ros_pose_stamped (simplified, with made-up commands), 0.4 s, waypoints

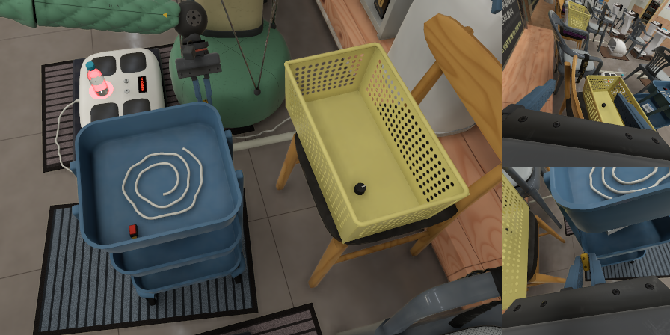R 585 -64 615, 68 14 -72, 19 -98 0, 13. L 568 630 892, 89 -14 -43, -11 -99 9, 110. Camera 1242 12 1471, -47 4 -88, 4 100 2
right_pose: {position: {x: 0.5854, y: -0.0642, z: 0.6149}, orientation: {x: -0.922, y: -0.090, z: -0.374, w: 0.039}}
right_gripper: {position: 0.0135}
left_pose: {position: {x: 0.5679, y: 0.6303, z: 0.8920}, orientation: {x: 0.845, y: -0.024, z: 0.531, w: 0.066}}
left_gripper: {position: 0.1100}

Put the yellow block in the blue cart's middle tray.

right_pose: {position: {x: 0.6035, y: -0.1440, z: 0.5759}, orientation: {x: -0.921, y: -0.100, z: -0.375, w: 0.043}}
right_gripper: {position: 0.0103}
left_pose: {position: {x: 0.5684, y: 0.6303, z: 0.8917}, orientation: {x: 0.845, y: -0.024, z: 0.531, w: 0.065}}
